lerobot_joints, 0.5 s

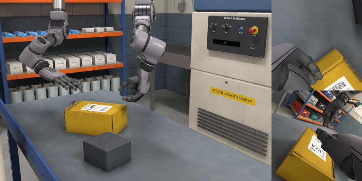R joints 7 -1 80 49 -74 -80, 447 -114 131, 8 23 -97, 30 92 24, 29, tips 55 104 75, 30 141 100, 5 154 101, -20 145 97, -44 122 85. L joints 35 1 44 25 -87 71, 536 163 168, -24 -86 -46, -12 -44 89, 22, tips 15 -29 124, 22 -65 125, 5 -66 126, -11 -40 66, -27 -38 60. Torso joints 704. Base. Camera 1759 307 505, -96 -7 -26, -8 100 -1
{"right_j1.pos": 6.8, "right_j2.pos": -0.6, "right_j3.pos": 80.4, "right_j4.pos": 49.4, "right_j5.pos": -74.0, "right_j6.pos": -80.5, "right_grip.pos": 30, "right_thumb_x.pos": 55.3, "right_thumb_y.pos": 103.7, "right_thumb_z.pos": 74.6, "right_index_x.pos": 30.0, "right_index_y.pos": 140.9, "right_index_z.pos": 100.1, "right_middle_x.pos": 5.0, "right_middle_y.pos": 154.4, "right_middle_z.pos": 101.1, "right_ring_x.pos": -20.1, "right_ring_y.pos": 145.0, "right_ring_z.pos": 97.4, "right_little_x.pos": -44.3, "right_little_y.pos": 121.9, "right_little_z.pos": 84.8, "left_j1.pos": 35.4, "left_j2.pos": 0.8, "left_j3.pos": 43.8, "left_j4.pos": 25.4, "left_j5.pos": -87.2, "left_j6.pos": 70.9, "left_grip.pos": 23, "left_thumb_x.pos": 14.6, "left_thumb_y.pos": -28.6, "left_thumb_z.pos": 124.4, "left_index_x.pos": 22.1, "left_index_y.pos": -65.3, "left_index_z.pos": 125.2, "left_middle_x.pos": 5.0, "left_middle_y.pos": -65.8, "left_middle_z.pos": 125.6, "left_ring_x.pos": -11.3, "left_ring_y.pos": -40.0, "left_ring_z.pos": 65.9, "left_little_x.pos": -27.1, "left_little_y.pos": -37.8, "left_little_z.pos": 59.6, "t1.pos": 704.3, "forward.pos": 0.0, "left.pos": 0.0, "turn_left.pos": 0.0}

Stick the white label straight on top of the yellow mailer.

{"right_j1.pos": 6.2, "right_j2.pos": -0.7, "right_j3.pos": 83.6, "right_j4.pos": 48.8, "right_j5.pos": -75.9, "right_j6.pos": -78.3, "right_grip.pos": 30, "right_thumb_x.pos": 55.4, "right_thumb_y.pos": 103.7, "right_thumb_z.pos": 74.6, "right_index_x.pos": 30.3, "right_index_y.pos": 144.0, "right_index_z.pos": 95.5, "right_middle_x.pos": 5.0, "right_middle_y.pos": 153.9, "right_middle_z.pos": 101.0, "right_ring_x.pos": -19.9, "right_ring_y.pos": 144.3, "right_ring_z.pos": 98.0, "right_little_x.pos": -44.6, "right_little_y.pos": 121.9, "right_little_z.pos": 84.8, "left_j1.pos": 35.1, "left_j2.pos": 2.3, "left_j3.pos": 47.0, "left_j4.pos": 26.4, "left_j5.pos": -90.3, "left_j6.pos": 71.3, "left_grip.pos": 35, "left_thumb_x.pos": 14.6, "left_thumb_y.pos": -21.0, "left_thumb_z.pos": 124.4, "left_index_x.pos": 22.6, "left_index_y.pos": -72.0, "left_index_z.pos": 125.1, "left_middle_x.pos": 5.0, "left_middle_y.pos": -72.4, "left_middle_z.pos": 125.6, "left_ring_x.pos": -11.4, "left_ring_y.pos": -40.0, "left_ring_z.pos": 66.0, "left_little_x.pos": -27.3, "left_little_y.pos": -37.8, "left_little_z.pos": 59.7, "t1.pos": 704.4, "forward.pos": 0.1, "left.pos": 0.2, "turn_left.pos": 0.0}
